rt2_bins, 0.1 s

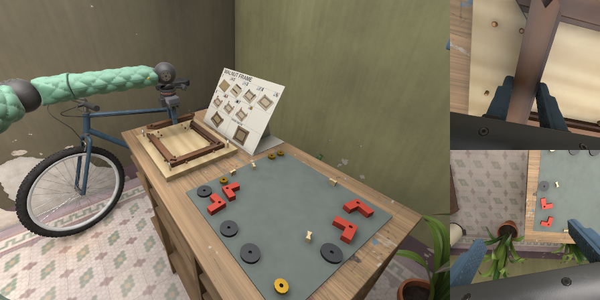R 678 -418 483, 0 0 -100, 0 100 0, 110. L 829 446 97, 0 0 -100, -28 -96 0, 31. Base. Camera 284 -330 519, 64 55 -54, 64 -77 -3

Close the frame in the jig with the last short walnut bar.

0 128 128 128 128 128 128 0 130 135 127 128 128 128 255 128 128 128
